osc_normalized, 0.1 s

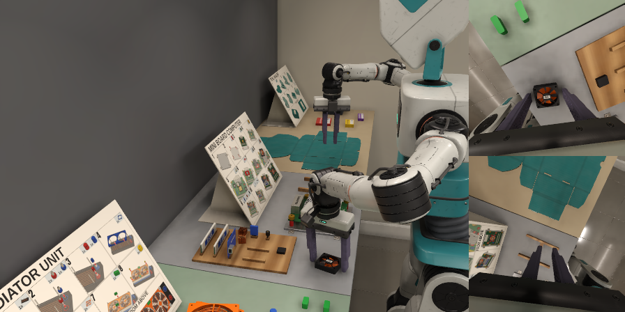R 370 -310 168, 0 0 -100, -97 -23 0, 26. L 294 258 16, -5 -17 -99, 96 -28 0, 80. Base. Camera 190 1304 722, 31 -88 -36, -95 -32 -3

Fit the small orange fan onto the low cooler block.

[0.000, 0.000, 0.000, 0.000, 0.000, 0.000, 0.59, 0.003, -0.002, 0.000, 0.000, 0.000, 0.000, 0.37, 0.000, 0.000, 0.000]
